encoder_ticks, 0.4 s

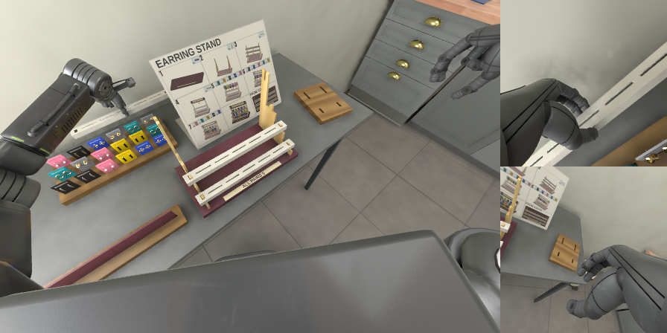R joints 75 105 -42 126 98 -80 25, 360 -400 1094, 0 0 -100, 100 0 0, 36, tips 13 15 104, 20 63 105, 5 63 105, -9 34 56, -18 32 50. L joints 64 44 -60 74 38 -73 57, 665 349 856, 2 0 -100, -87 -49 -2, 21, tips 13 -22 104, 20 -56 105, 4 -56 105, -8 -34 49, -17 -32 45. Torso joints 644. Base. Camera 120 -10 1298, 51 -7 -86, -14 -99 0
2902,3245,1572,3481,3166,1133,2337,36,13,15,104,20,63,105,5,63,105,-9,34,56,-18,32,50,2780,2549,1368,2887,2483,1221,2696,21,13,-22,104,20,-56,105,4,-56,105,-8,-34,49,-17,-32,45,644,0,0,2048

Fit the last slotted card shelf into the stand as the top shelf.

2901,3246,1571,3482,3166,1136,2337,36,13,14,104,20,64,105,5,63,105,-8,34,55,-17,32,49,2968,2593,1250,3015,2580,1108,2798,7,16,-52,91,18,-40,100,4,-41,99,-9,-34,49,-17,-32,46,644,0,0,2048
